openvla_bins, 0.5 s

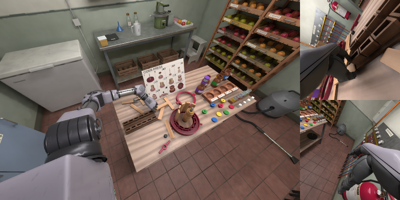R 427 471 14, 0 59 81, 91 -34 24, 96, tips 15 -12 123, 26 105 124, 5 106 125, -16 106 122, -40 102 103. L 36 83 883, 42 47 78, -57 -53 63, 15, tips 15 -25 124, 22 -66 126, 5 -44 71, -11 -40 62, -27 -38 57. Base. Head 65 54. Camera 789, 0 -58 -81

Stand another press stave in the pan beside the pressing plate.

128 128 128 128 128 128 255 128 128 128 128 128 128 128 128 128 128 128 128 128 128 128 146 82 81 145 122 132 1 128 128 128 128 129 128 128 128 128 128 128 128 128 128 127 128 128 128 128 128
